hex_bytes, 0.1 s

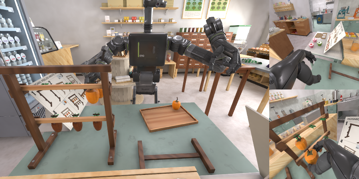R -172 252 525, 44 62 -65, -85 5 -53, 43, tips 14 16 124, 23 75 125, 6 74 125, -11 43 56, -22 42 51. L 365 150 516, -38 86 -33, -65 0 76, 51, tips 15 -14 125, 24 -80 125, 6 -80 126, -10 -40 66, -21 -39 59. Base. Camera 491, 0 43 90, 100 1 0

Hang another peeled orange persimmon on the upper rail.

82A90D7897A48517FCB3F80080080080080080080080080080080080080080080080080080080080080076B800800800800800800800800800800800800800800800800800800
